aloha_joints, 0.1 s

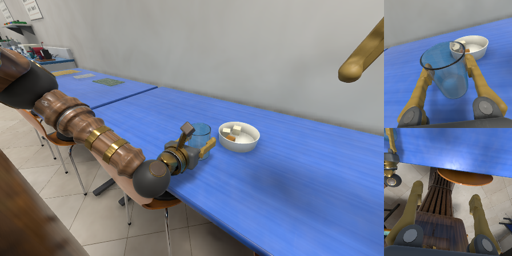R joints 128 12 66 109 122 67 -97, 364 -4 339, 0 0 -100, 0 -100 0, 100. L joints 31 56 91 112 132 -80 -62, 444 305 89, 96 23 -18, 24 -97 1, 69. Torso joints 450. Camera 155 62 366, 62 59 -53, 68 -73 -1
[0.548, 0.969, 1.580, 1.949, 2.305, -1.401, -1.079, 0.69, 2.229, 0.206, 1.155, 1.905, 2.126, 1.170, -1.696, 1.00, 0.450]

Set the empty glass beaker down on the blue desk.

[0.525, 0.916, 1.557, 1.841, 2.267, -1.393, -1.024, 0.59, 2.229, 0.206, 1.155, 1.905, 2.126, 1.170, -1.695, 1.00, 0.450]
